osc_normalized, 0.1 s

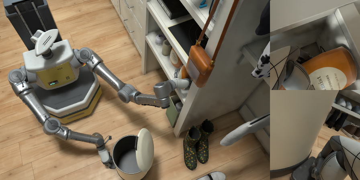R 702 142 27, 25 21 -95, 96 -17 22, 0, tips 22 48 87, 19 50 134, 6 47 80, -11 43 72. L 533 740 626, -73 61 -31, -64 -77 0, 95, tips 10 4 134, 25 -108 136, 6 -107 135, -11 -107 131. Camera 1142 171 1823, -46 18 -87, 39 92 -1

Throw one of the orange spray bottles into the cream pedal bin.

[0.000, 0.000, 0.000, 0.000, 0.000, 0.000, 0.99, 0.000, 0.000, 0.000, 0.000, 0.000, 0.000, 0.000, 0.000, 0.000, 0.000, 0.000, 0.000, 0.000, 0.000, 0.000, 0.000, 0.000, 0.000, -0.69, 0.002, -0.015, 0.000, 0.000, 0.008, 0.000, 0.000, 0.012, 0.000, 0.000, 0.012, 0.000]
